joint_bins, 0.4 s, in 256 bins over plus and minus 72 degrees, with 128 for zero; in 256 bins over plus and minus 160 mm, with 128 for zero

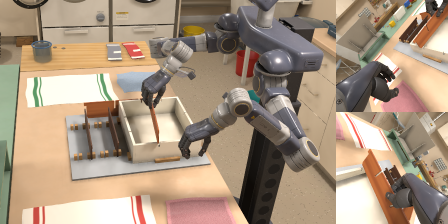R joints 12 80 -73 102 46 -95 50, 471 29 181, 10 -15 -98, 89 45 2, 0, tips 24 45 122, 20 57 127, 4 50 124, -11 44 119, -27 51 110. L joints 86 69 -54 104 83 -92 -11, 415 392 207, 0 0 -100, -94 34 0, 25, tips 15 -27 124, 21 -67 125, 4 -67 125, -12 -68 122, -28 -70 109. Torso joints 602. Base. Camera 831 1412 1007, -25 -82 -51, -96 26 7

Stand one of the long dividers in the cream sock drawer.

131 126 127 135 120 119 144 0 128 128 128 128 128 128 128 128 128 128 128 128 128 128 128 128 128 128 128 128 128 128 68 128 128 128 128 128 128 128 128 128 128 128 128 128 128 128 128 128 128 128
